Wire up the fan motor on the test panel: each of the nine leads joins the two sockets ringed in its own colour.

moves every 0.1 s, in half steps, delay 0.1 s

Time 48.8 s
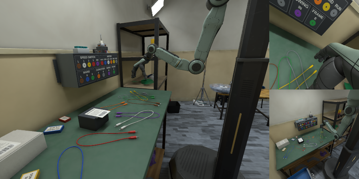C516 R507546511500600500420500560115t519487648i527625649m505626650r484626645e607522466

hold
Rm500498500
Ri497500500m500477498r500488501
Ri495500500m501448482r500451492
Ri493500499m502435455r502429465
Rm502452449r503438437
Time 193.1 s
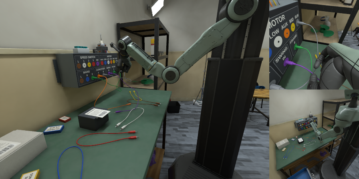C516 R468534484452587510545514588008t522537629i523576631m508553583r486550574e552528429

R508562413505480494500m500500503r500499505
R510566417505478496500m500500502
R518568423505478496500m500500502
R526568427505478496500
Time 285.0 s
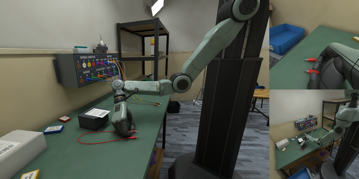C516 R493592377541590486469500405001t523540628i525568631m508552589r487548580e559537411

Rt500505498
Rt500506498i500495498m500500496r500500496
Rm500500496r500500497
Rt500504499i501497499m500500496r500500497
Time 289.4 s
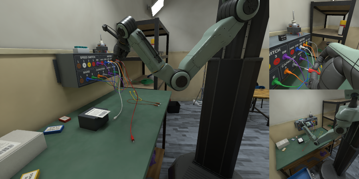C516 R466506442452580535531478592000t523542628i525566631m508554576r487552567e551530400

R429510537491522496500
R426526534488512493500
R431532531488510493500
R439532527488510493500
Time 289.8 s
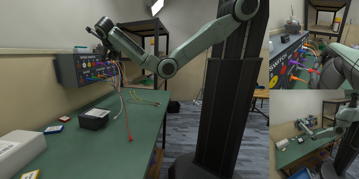C516 R451509450460584537546483587000t523542628i525566631m508554576r487552567e537516403

R449528521489506494500
R457520517494502498500
R470512513497500500500
R486504505
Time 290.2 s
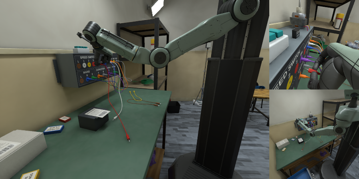C516 R440514455466587535550486585000t523542628i525566631m508554576r487552567e529503407

Rt501509496i502491496
Rt500506497i501494497m500501499
Rt500504498i500495498
Ri500495497
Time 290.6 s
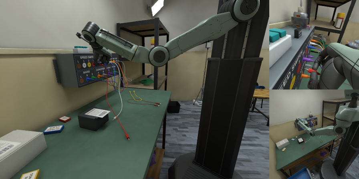C516 R440514455465587534550486586000t523542628i525567631m508554576r487552567e528501408

hold
R500500500
hold
hold
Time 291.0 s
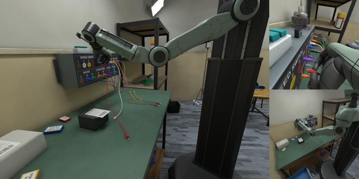C516 R439514455465587534550486586000t522542628i525566631m508555575r487552567e528501408

hold
hold
hold
hold
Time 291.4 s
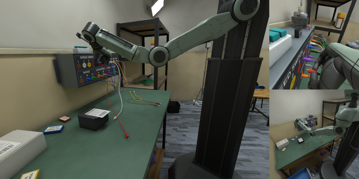C516 R439514455465587534550486586000t522542628i525566631m508555575r487552567e528501408

R490500503
R484498505500500497500
R485498503
R490500503
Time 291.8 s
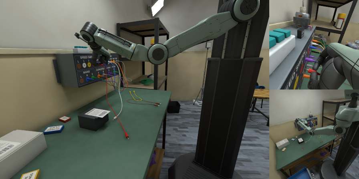C516 R437514456466588534550486586000t522542628i525566631m508555575r487552567e526499408

R493500502
R496498502
R496498502
R496496502
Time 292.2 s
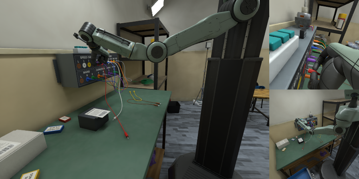C516 R436514457466588534550486586000t522542628i525566631m508555575r487552567e525496408

R496496502
R498494503
Rt501506498i501494497
Rt501507497i501493496
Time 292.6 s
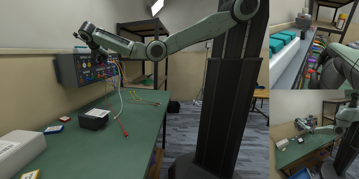C516 R435513457466588534550486586000t522542628i525566631m508555575r487552567e525495408

Rt502508496i502492495
Rt502509496i502491495
Rt502510495i502490494
Rt502511495
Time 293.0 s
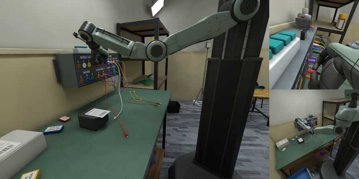C516 R435513457466588534549486586000t522542628i525566631m508555575r487552567e525495408

Rt502513494i502487493m500499501r500500501
Rt504521489i504481487m500499502r500499501
R500500503t504525486i505477484m500499501
R499500504t505526485i506476483
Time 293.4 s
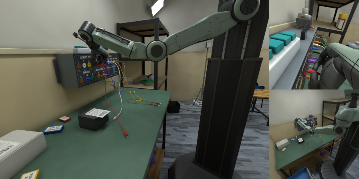C516 R435513457466588534549486586000t522542628i525566632m508554576r487551568e525495408

Rr500500499
R495500506i506476482
R492500507
R490500507
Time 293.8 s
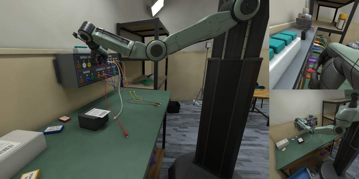C516 R434513457466588534549486586000t522542629i524566632m508554576r487551567e525495409

R490498507
R488500509
R486500509
R483500509
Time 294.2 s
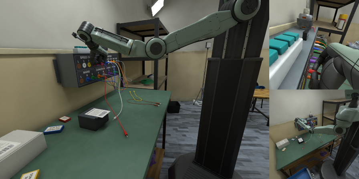C516 R433513457466588534549486586000t521543629i524566632m508554576r487551567e524492409

R482500511
R483502509
R486500509
R486502509
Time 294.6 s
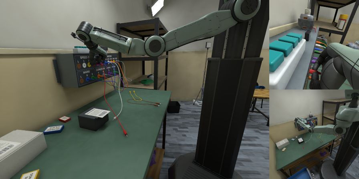C516 R432513458466588534550486586000t519543628i524567632m508554576r487551567e522490409

hold
R486502509499500502500
hold
R487502508
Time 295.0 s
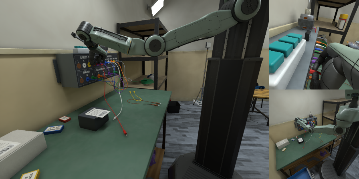C516 R432513458466588534550486586000t518543628i524567633m508554576r487551567e522489409

R491502506
R498502503
R502502501
R507502500
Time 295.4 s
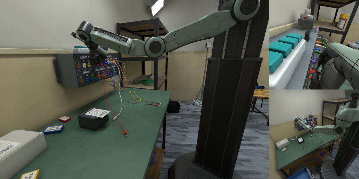C516 R432513458465587534549486586000t518543628i524566633m508554576r487551567e523491409

R507502500
R504500501
R504500501
hold
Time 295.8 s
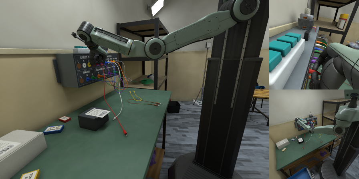C516 R432513458465588534549486586000t520543628i524566632m508553576r487551567e523492409

Rt505525485m500501499
Rt504519490i504481487
R502500501t501507497i501493496m500499500
R500500500t500499500i500501500m500499501
hold
